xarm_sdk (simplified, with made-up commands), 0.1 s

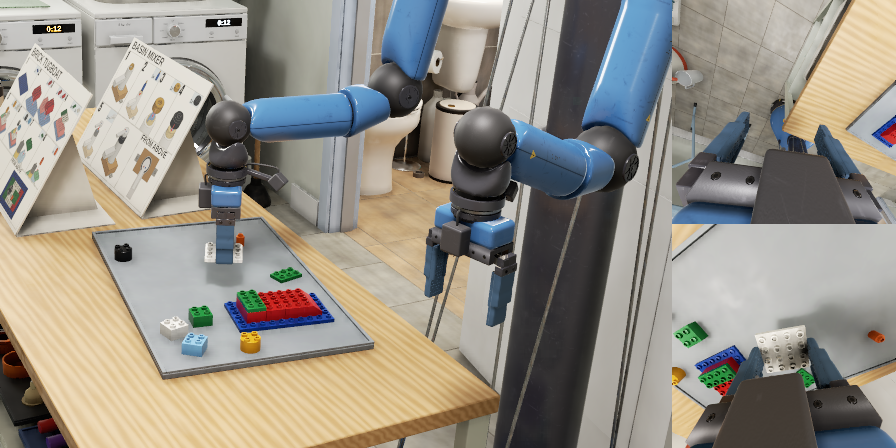R 452 -318 74, 0 -1 -100, -63 -77 1, 63. L 495 229 207, 0 0 -100, 0 -100 0, 94. Base. Camera 1514 973 808, -67 -65 -38, -71 70 7
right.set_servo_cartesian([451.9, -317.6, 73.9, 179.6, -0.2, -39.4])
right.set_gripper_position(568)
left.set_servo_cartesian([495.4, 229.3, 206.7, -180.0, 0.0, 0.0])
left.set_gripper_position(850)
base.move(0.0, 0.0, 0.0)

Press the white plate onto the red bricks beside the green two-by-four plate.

right.set_servo_cartesian([453.4, -258.6, 74.5, 179.9, 0.3, -32.9])
right.set_gripper_position(472)
left.set_servo_cartesian([495.6, 229.4, 206.6, -180.0, 0.0, 0.0])
base.move(0.1, 0.0, 0.0)
